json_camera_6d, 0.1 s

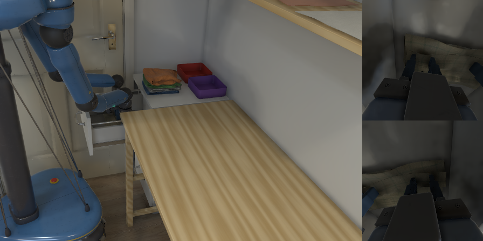R -308 54 1940, -7 85 52, 35 51 -78, 34. L -371 -29 2065, -7 85 52, 35 51 -78, 35. Base. Camera 1665, 7 -85 -52
{"right": {"position": [-0.308, 0.054, 1.940], "rotation": [0.934, -0.125, 0.334, 0.349, 0.513, -0.784], "gripper": 0.034}, "left": {"position": [-0.371, -0.029, 2.065], "rotation": [0.933, -0.125, 0.337, 0.352, 0.513, -0.783], "gripper": 0.035}, "base": [0.000, 0.000, 0.000]}

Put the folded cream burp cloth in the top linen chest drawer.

{"right": {"position": [-0.308, 0.058, 1.943], "rotation": [0.934, -0.125, 0.334, 0.349, 0.513, -0.784], "gripper": 0.030}, "left": {"position": [-0.372, -0.024, 2.067], "rotation": [0.934, -0.133, 0.332, 0.352, 0.513, -0.783], "gripper": 0.029}, "base": [0.000, 0.000, 0.000]}
